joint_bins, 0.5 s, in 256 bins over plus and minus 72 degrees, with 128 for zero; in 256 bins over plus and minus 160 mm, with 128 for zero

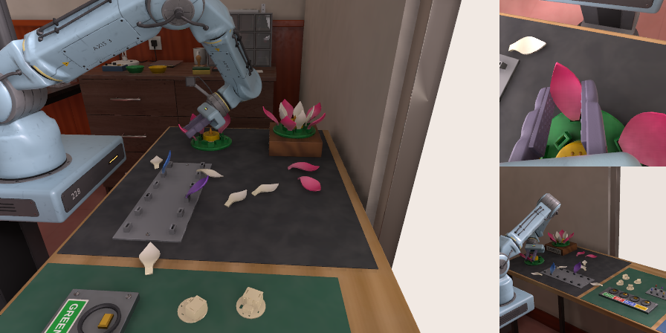R joints 2 61 45 100 -61 116 -6, 388 164 44, -74 -41 -53, -47 88 -3, 27. Torso joints 428. Camera 609 -618 324, -6 90 -44, 100 7 0

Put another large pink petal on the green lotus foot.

128 127 128 128 129 128 129 133 128
